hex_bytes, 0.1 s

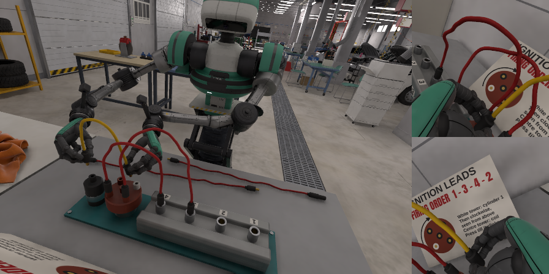R -305 353 464, 73 44 -52, -58 1 -81, 12, tips 16 34 124, 25 62 125, 8 61 125, -10 43 56, -22 42 51. L -173 366 447, -53 44 -73, -81 1 59, 13, tips 15 -32 124, 23 -61 126, 7 -60 125, -10 -43 56, -22 -42 51. Base. Camera 523, 6 48 88, 99 -11 0

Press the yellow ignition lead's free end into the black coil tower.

800800800800800800FFF8008008008008008008008008008008008008008008007EB7FB85A800800800FFF800800800800800800800800800800800800800800800800800800
